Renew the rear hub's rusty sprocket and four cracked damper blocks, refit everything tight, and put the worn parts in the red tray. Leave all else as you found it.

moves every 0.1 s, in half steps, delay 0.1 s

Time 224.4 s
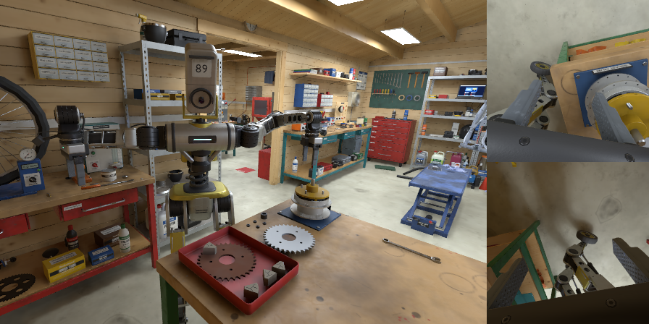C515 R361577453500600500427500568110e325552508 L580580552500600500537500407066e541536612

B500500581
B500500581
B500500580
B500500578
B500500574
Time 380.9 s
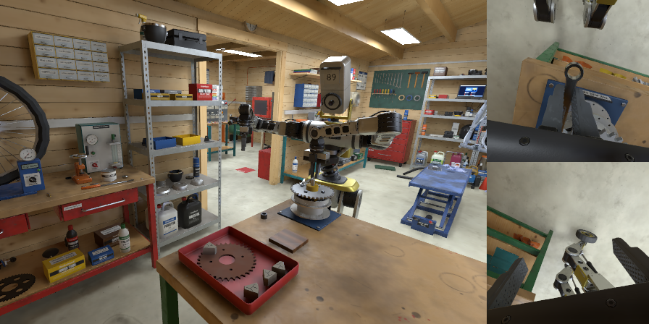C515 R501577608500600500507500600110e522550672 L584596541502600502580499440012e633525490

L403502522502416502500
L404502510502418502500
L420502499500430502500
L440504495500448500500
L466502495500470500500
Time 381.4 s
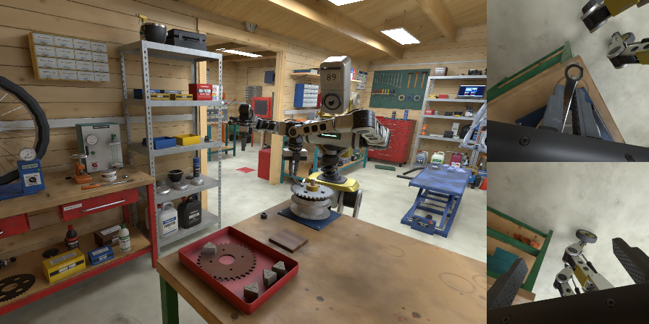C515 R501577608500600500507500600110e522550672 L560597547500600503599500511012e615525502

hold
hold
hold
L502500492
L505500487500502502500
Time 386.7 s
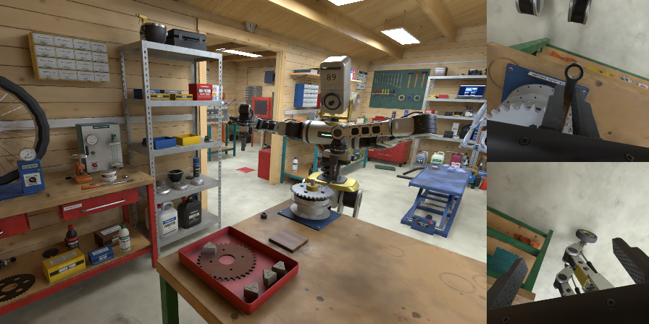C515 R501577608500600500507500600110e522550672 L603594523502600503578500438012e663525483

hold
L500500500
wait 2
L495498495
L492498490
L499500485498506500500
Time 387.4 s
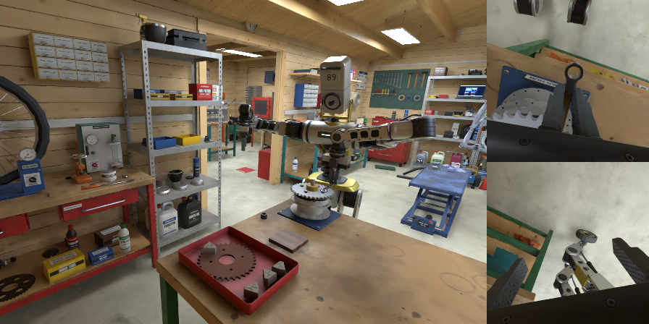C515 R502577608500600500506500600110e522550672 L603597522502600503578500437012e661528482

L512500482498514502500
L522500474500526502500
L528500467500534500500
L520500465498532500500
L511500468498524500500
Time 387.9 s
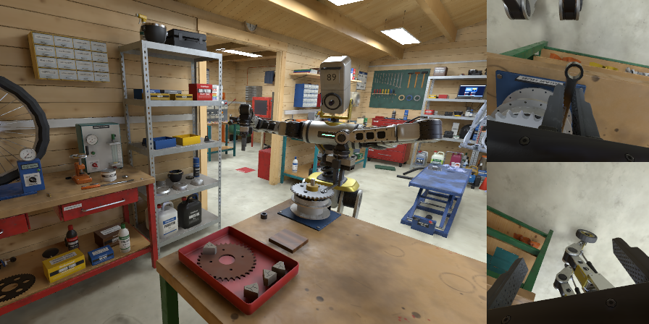C515 R502577608500600500506500600110e522550672 L607597517502600503565501424012e668530482

L504500472498518500500
L500500473498516500500
L501500478500514500500
L502498482500514500500
L503498488
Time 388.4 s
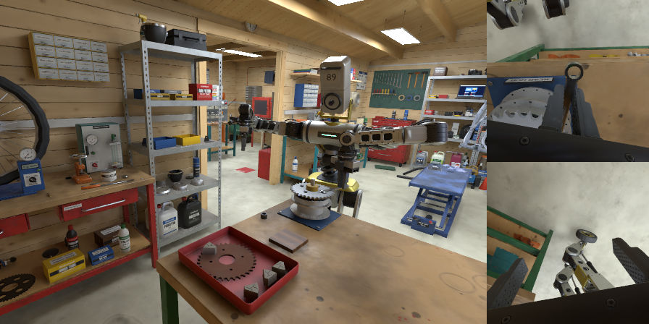C515 R501577608500600500507500600110e522550672 L609597510503600502550500413012e673532481

hold
hold
hold
L507500479498518502500
L515500460498536502500
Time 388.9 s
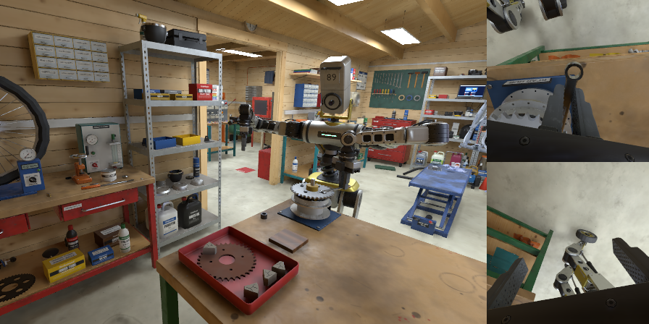C515 R502577608500600500507500600110e522550672 L609597509503600502545500411012e674532482

L516498448498544502500e534506505
L512498443498548500500e525502506
L506498438498552500500
L500498433498556502500
L491500428498560502500
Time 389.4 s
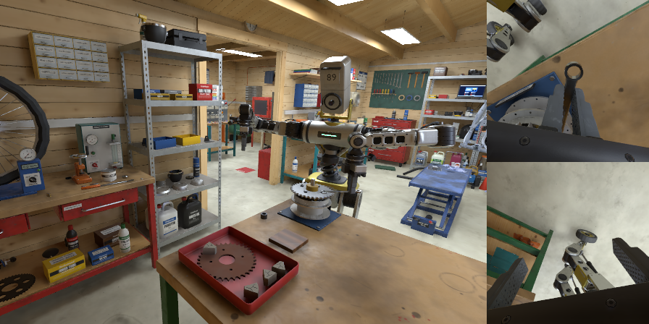C515 R502577608500600500507500600110e522550672 L613597495504600501501501400012e681534482

L484500425496562501500
L474498425495564503500
L463498424495566503500
L452498428495568503500e457494493
L443498434495570503500
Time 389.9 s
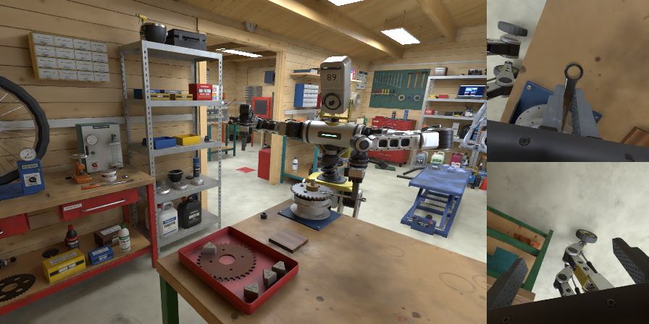C515 R502577608500600500506500600110e522550672 L608597478504600500444502417012e679537481

L433498440495570505500
L425498449497570505500
L417498459497570505500
L412498470496570507500
L412498483496568507500
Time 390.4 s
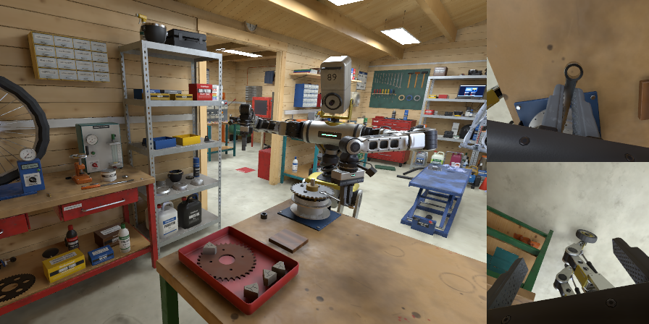C515 R502577608500600500506500600110e522550672 L593597466504600498405503468012e663537480

L411496493496566507500
L411496503498564508500
L413496512500562508500
L418496521500558508500
L422496528500554508500
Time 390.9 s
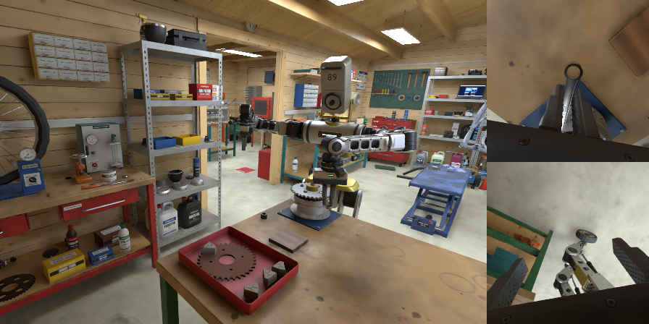C515 R502577608500600500506500600110e522550672 L576597465503600496403503524012e646539482

L427496535500552508500
L435496537502546509500
L450498532502530509500
hold
hold
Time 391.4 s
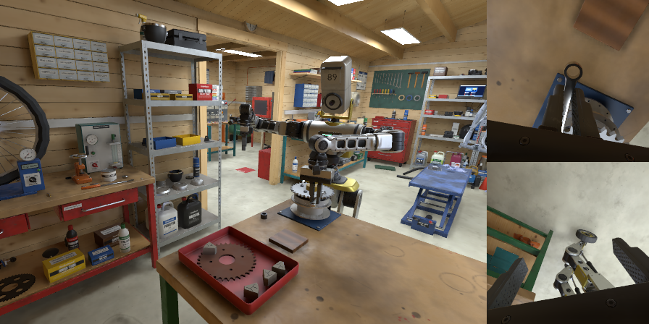C515 R502577608500600500506500600110e522550672 L567597468502600495416504554012e637540485

hold
L492498508502494509500
L509498498502484511500
L511498496
L505498495502494502500
R500500498 L498494481
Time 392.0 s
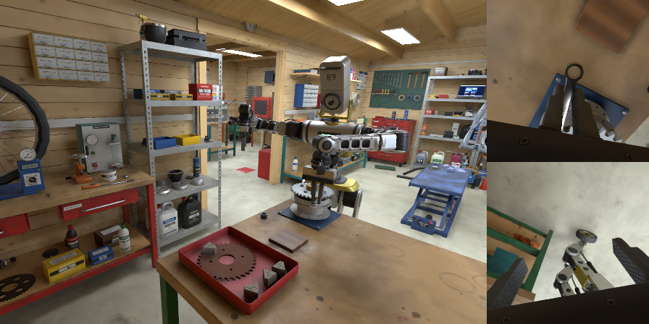C515 R501577608500600500507500600110e522550672 L568597468497600496413500549012e641540483

L495484466500498500500
L495452474500498500500
L497422497500490500500
R500500502 L496428530504456499500e492458510
R500500502 L494458554509420498500e492464510
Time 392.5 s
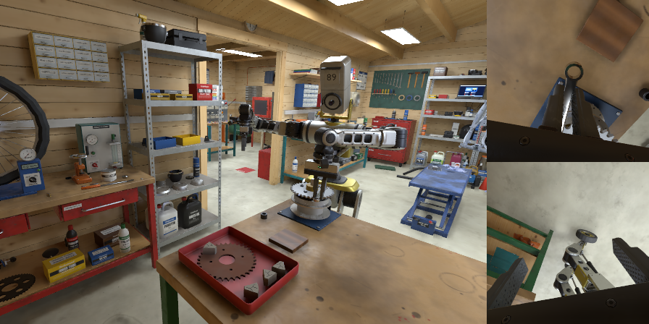C515 R502577608500600500507500600110e522550672 L568587463497600496411499545012e639536484

L496484567507400497500e499478506
L495494569504392499500e503484503
L495498571502388500500
L495500571502388500500
L493500570502388500500
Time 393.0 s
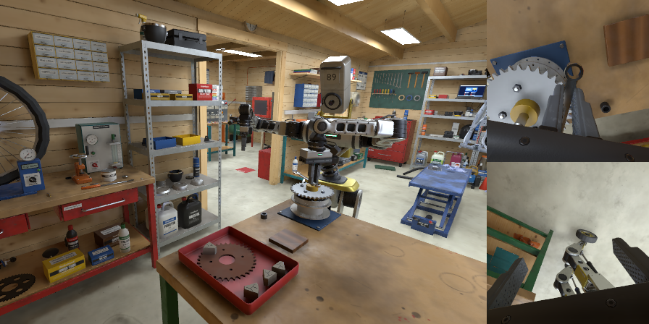C515 R502577608500600500507500600110e522550672 L566582478500600499405500468012e638530486

L495500571502388500500
L495500571500388500500
L493500570500388500500e488472516
L493500570500388500500e487466520
L495498571502386502500e485466521
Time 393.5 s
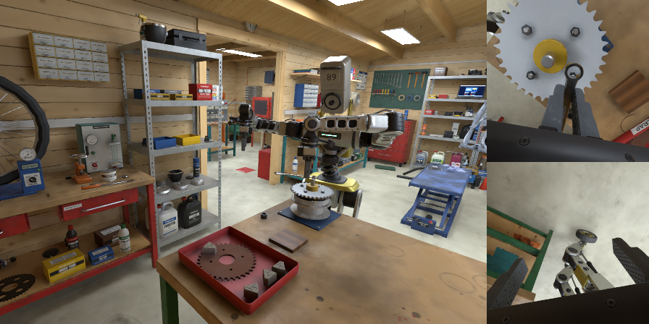C515 R502577608500600500507500600110e522550672 L565582499500600499489499401012e636524489

L495498569502386502500e483468523
L493500568502388500500e480468526
L493500570500388500500
L493500570500388500500
L495500571500388500500
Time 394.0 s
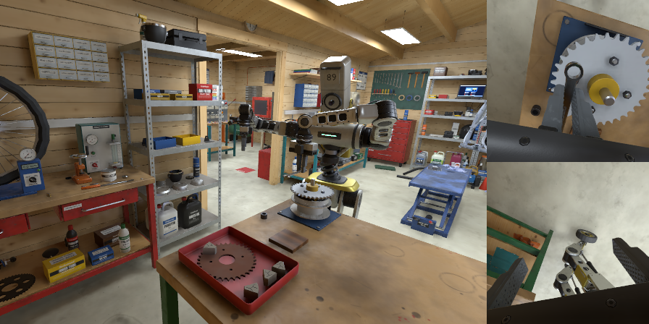C515 R501577608500600500507500600110e522550672 L563582518500600500581500441012e631515496

L495498571502388502500
L495498569500388502500
L494506564502394500500e475460556
L496534548504422501500e475482538
L496562528505452503500e477508513
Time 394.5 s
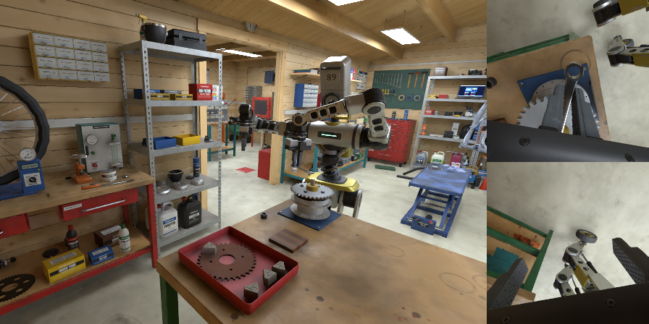C515 R502577608500600500507500600110e522550672 L562583536500600500592501538012e625504509

L497568512505478503500
L499558504503494503500
L500534500
hold
L500500500500500500500
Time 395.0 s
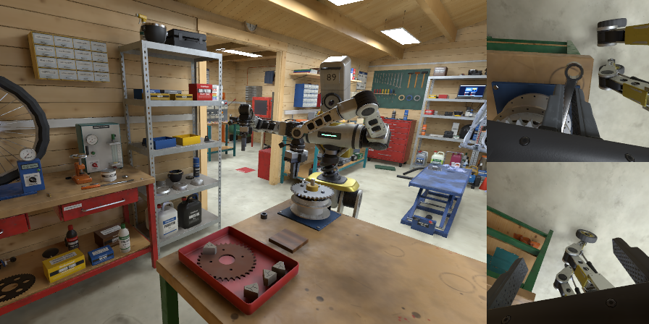C515 R502577608500600500506500600110e522550672 L561597540497600503582500558012e620508510

hold
L500498498
L504500493
L508500490
L513500497500506498500
L519498506500514500500
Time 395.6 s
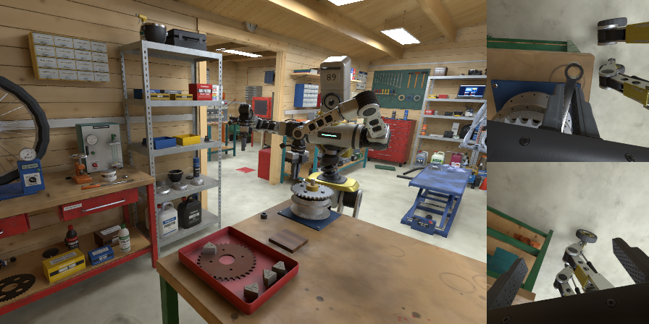C515 R502577608500600500507500600110e522550672 L563597539497600503582500557012e621508509

L530498515500526500500
L540500515500534500500
L539500509500532498500
L534500501498526498500
L528500494498520498500
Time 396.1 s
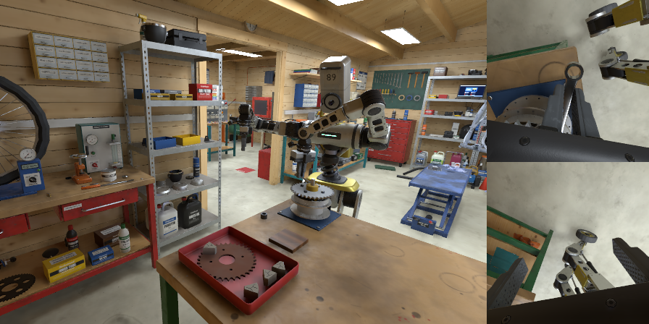C515 R501577608500600500507500600110e522550672 L571597543498600505594501534012e625507506

L525500489498514498500
L522500493500514498500
L519500498500514500500
L513502499498510500500
hold
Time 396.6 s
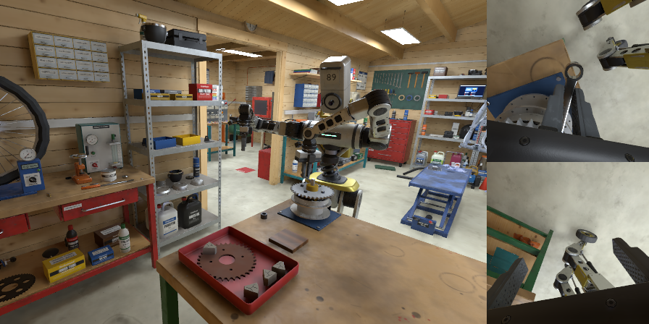C515 R501577608500600500507500600110e522550672 L576597542498600505598501520012e629507503

hold
hold
L521500498500518498500
L541500501500536498500
L553500499500546500500
L559502494498550500500
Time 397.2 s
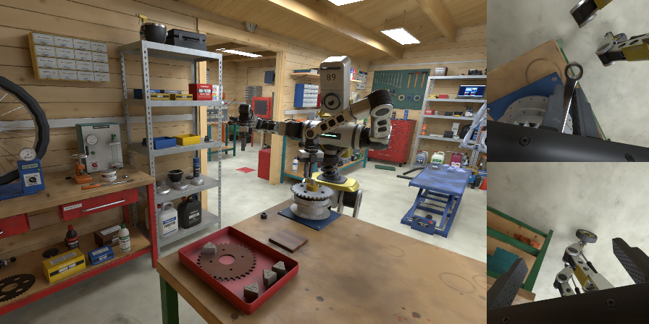C515 R501577608500600500507500600110e522550672 L580597542499600505600500507012e631507502

L562502487498554498500
L564500479498556498500
L566500471498560498500
L566502461498564498500
L564502451497566497500
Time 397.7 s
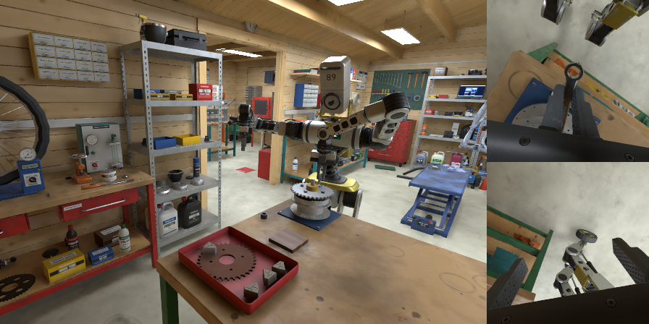C515 R501577608500600499507501600110e522550672 L596597540500600505590502457012e644509494

L560502442497568497500
L552500432497570497500e578522478
L545502424495570497500
L535502417494570499500
L523502413494570499500
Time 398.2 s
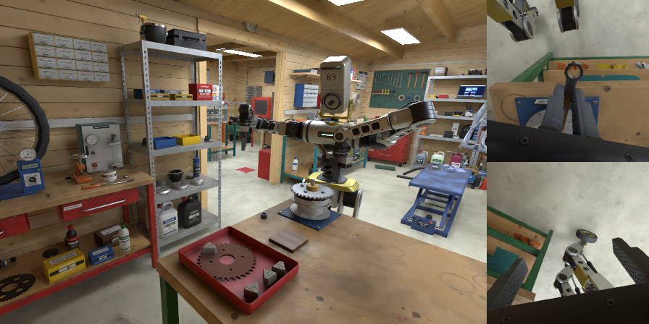C515 R502577608500600499507501600110e522550672 L610597526503600504546502411012e664516486

L512500410494570499500
L500500408494568501500
L487500409493566503500e521514498
L479500411493564503500e507510497
L467500417493562503500e495510495
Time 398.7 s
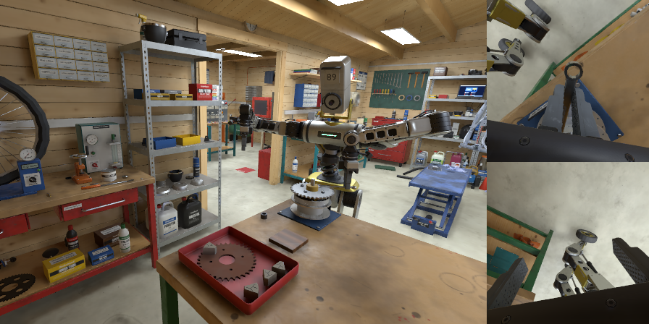C515 R502577608500600499506501600110e522550672 L613597508505600502483503402012e676524484

L460500422493560505500e485508495
L452500428492556507500e477506495
L449500435492552507500e473506494
L445500443494548507500e468504495
L445500451494542507500
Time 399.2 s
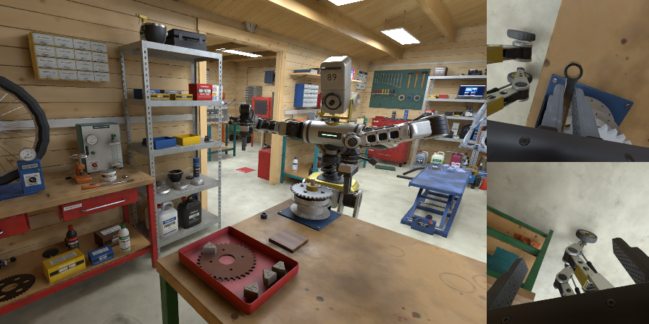C515 R502577608500600499506501600110e522550672 L607597493507600500435504424012e672526483

L456498466494526509500
L468498477
hold
hold
L491498496494492509500
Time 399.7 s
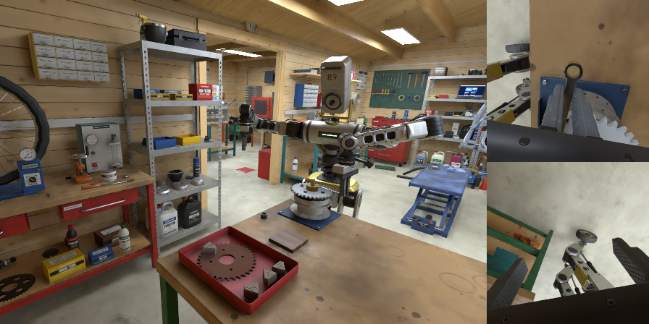C515 R502577608500600499506501600110e522550672 L602597489507600499421505439012e668527482

L505498507492486507500
L506500510495488505500
L507498504
L516494491
L526484483
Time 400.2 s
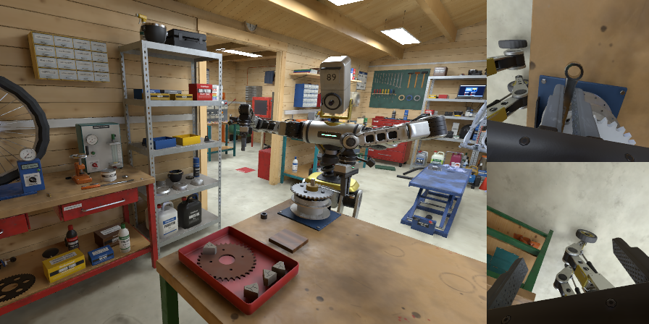C515 R501577608500600500507500600110e522550672 L603597490503600496425500434012e671526483

L521448486502498500500
L504418493502492500500
L472430488503460503500e484468509
L447468480505430505500e460474504
L453518481502436502500
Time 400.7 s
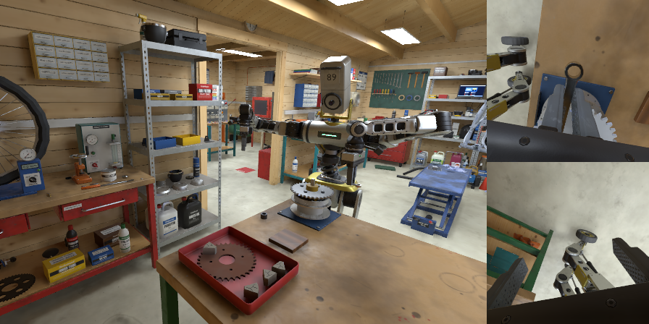C515 R502577608500600500507500600110e522550672 L605584486502600498434500425012e676522485

R500500500 L474558488498458498500
L491570494497480495500
L498562498497494495500
L500536500
L500512502500500500500
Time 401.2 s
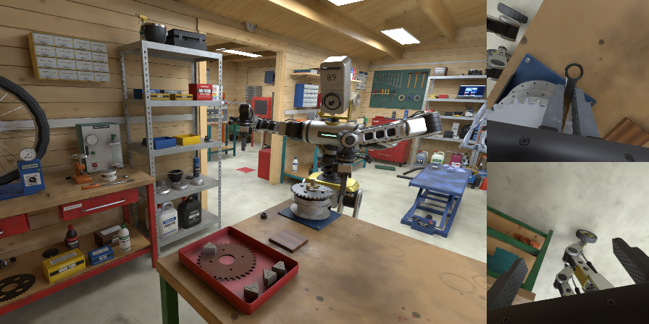C515 R502577608500600500506500600110e522550672 L598596483505600498464500407012e666525483

hold
hold
L493498503
L489498504
L487500495500506500500
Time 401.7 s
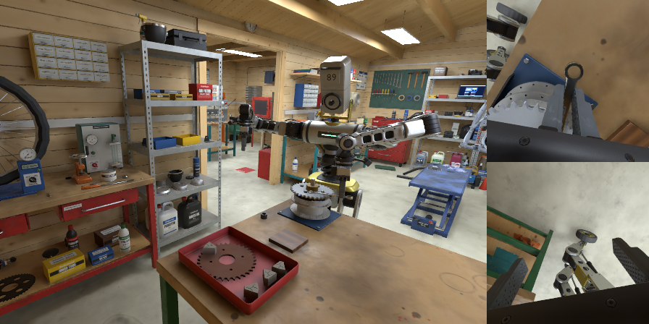C515 R502577608500600500507500600110e522550672 L597597484505600498464500407012e665525483

L487500483500514502500
L482500471500526502500
L477500464500534502500
L474500470500532500500
L474498478498524500500
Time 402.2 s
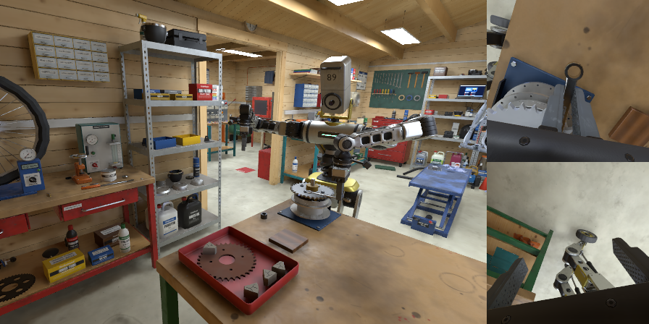C515 R502577608500600500506500600110e522550672 L593597478504600498445501416012e662527482

L476498489498518502500
L477500493500514502500
L479500491500514502500
L484500490500514500500
L489500494500508500500
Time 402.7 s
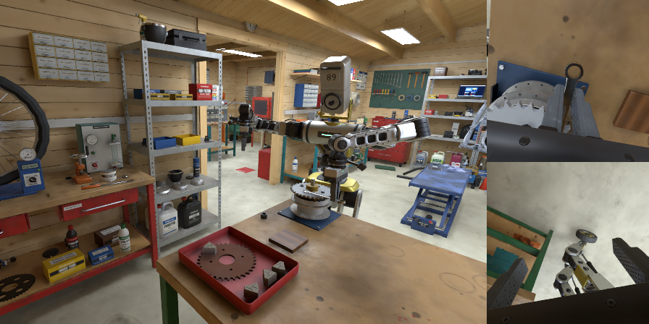C515 R502577608500600500507500600110e522550672 L588597475504600497433500426012e656528482

hold
hold
hold
L484500488500514502500
L471498475500532502500
L461498471498542502500e464504504
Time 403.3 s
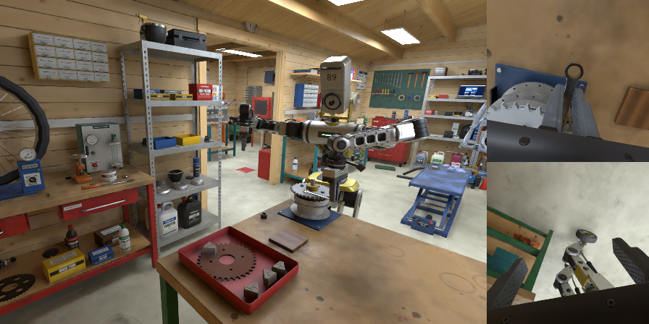C515 R502577608500600500506500600110e522550672 L586597473504600497427501432012e654529482

L455498472498546502500
L446498474498550502500
L440498476500554502500
L434500483499558504500
L431498489499558504500
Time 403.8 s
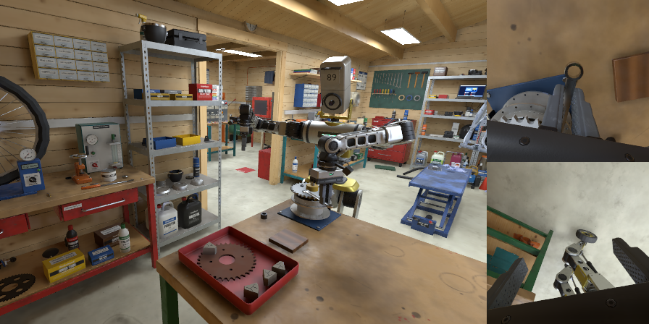C515 R502577608500600500507500600110e522550672 L574597466503600496404501471012e642533484

L429498497499558504500
L430498503499556504500
L432498512499554504500
L437498517499550504500
L442498520499546504500
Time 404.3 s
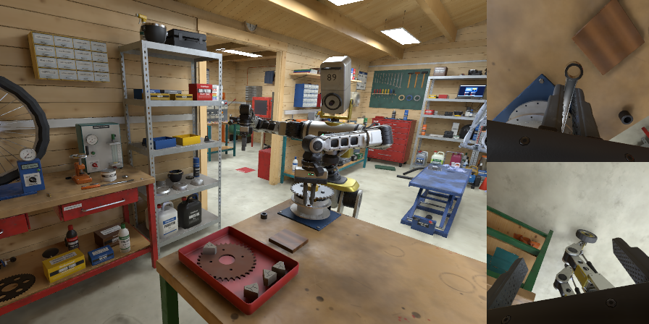C515 R502577608500600500506500600110e522550672 L559597465500600495403501523012e627538490

L450500522499540506500
L465500519499524506500
L479500512501510504500
hold
hold
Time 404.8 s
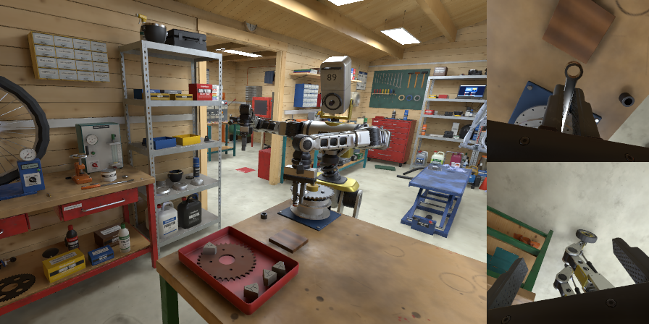C515 R502577608500600500506500600110e522550672 L551597468499600495412502548012e620539494

L500498502501494504500
L511498496499486506500
L511498494499488504500
L508500493
L500500480500496500500
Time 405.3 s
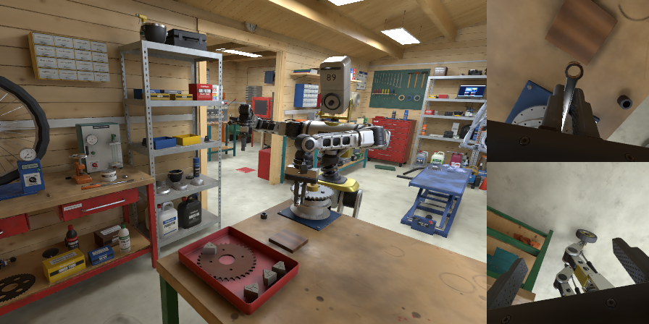C515 R502577608500600500507500600110e522550672 L552597467497600494410499543012e623539492

L504500464500492498500
L534498467500468498500
L568496478500442500500
L592494490500426502500e594464455
L600496503502418500500e598464464
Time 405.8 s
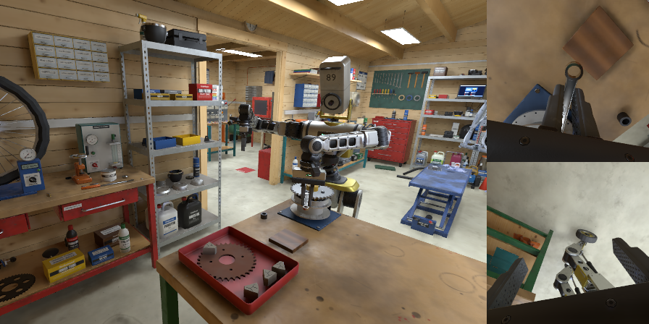C515 R501577608500600500507500600110e522550672 L559597460499600493402500520012e628538489

L598498520502416498500
L595500535502416498500
L588500548502416498500
L577500558502418500500
L561502556502430500500
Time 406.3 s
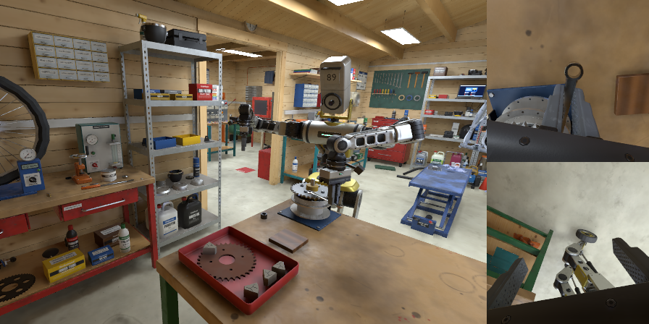C515 R502577608500600500507500600110e522550672 L585596466503600495416499446012e654530482

L543504546502446498500
L521504525500470498500
L506500510
hold
L498500500502500500500
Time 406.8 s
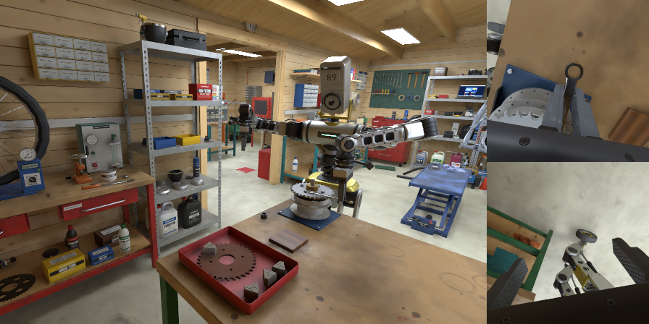C515 R502577608500600500507500600110e522550672 L595597476505600496444500417012e663528482

L498500500
hold
hold
hold
L495498505
L488498508
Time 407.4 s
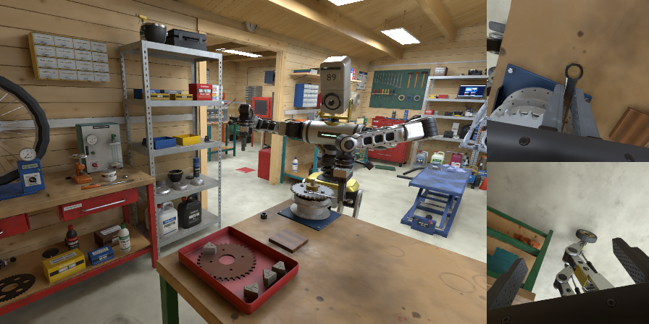C515 R502577608500600500506500600110e522550672 L595597476505600497444500417012e663528482

L486500499498506500500
L485500486498514500500
L477500474500526500500e475500501
L470500469500534500500
L468500477500530502500
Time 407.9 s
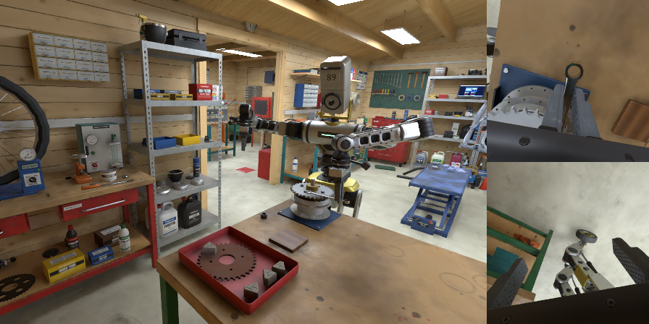C515 R502577608500600500506500600110e522550672 L591597474505600496435500424012e659528482

L470500485500524502500
L473498492500518502500
L476498499500514502500
L478500497500514500500
L483500494500514500500
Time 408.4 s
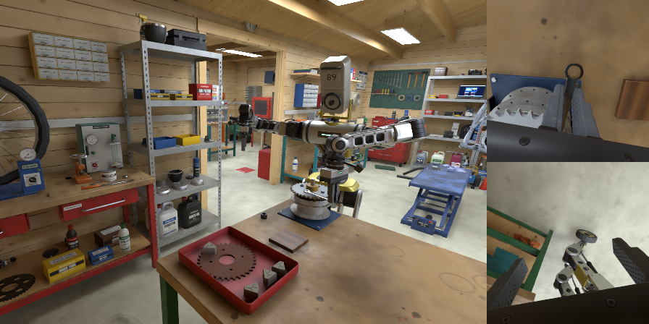C515 R502577608500600500507500600110e522550672 L583597470503600495419500441012e652530482

L489500495
hold
L496500501498500502500
hold
hold
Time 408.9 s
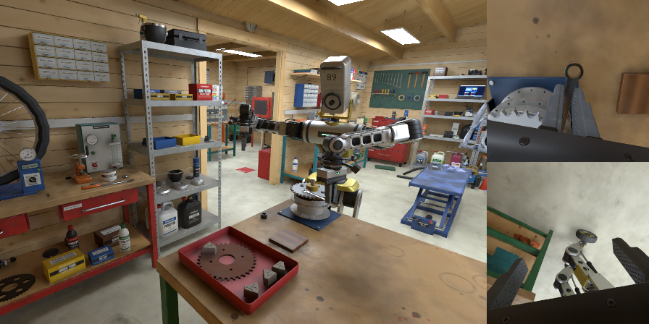C515 R502577608500600500506500600110e522550672 L582597470504600495416500446012e650530483

L476498489500516502500
L454498478500536502500
L438498474500548502500
L431498477499552504500
L425498486497556505500
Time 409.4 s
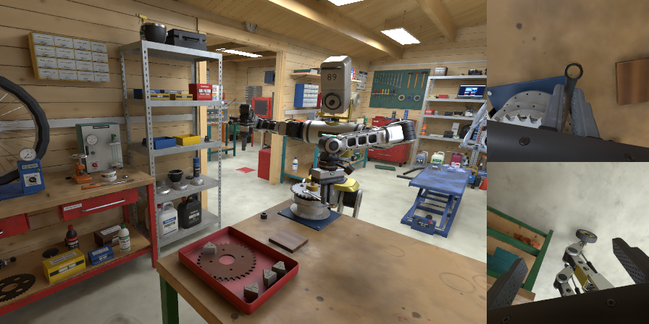C515 R502577608500600500506500600110e522550672 L576597467504600495406503466012e643533484

L420498493496560507500
L416498502498564508500
L413498512498564508500
L413498522499564506500
L415498533501564506500
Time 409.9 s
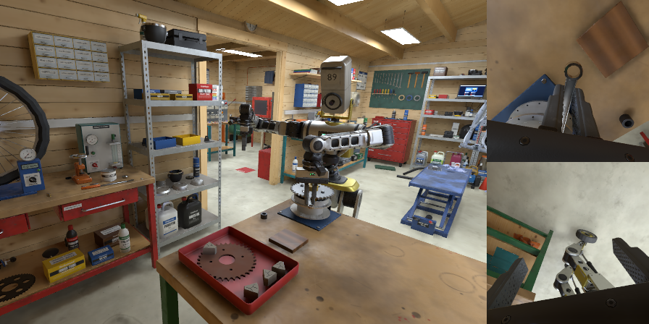C515 R502577608500600500506500600110e522550672 L560597465502600494402503520012e627537490

L422498540500562508500
L429498546502558509500
L437498552503554507500
L444498551503548507500
L458500544505532507500
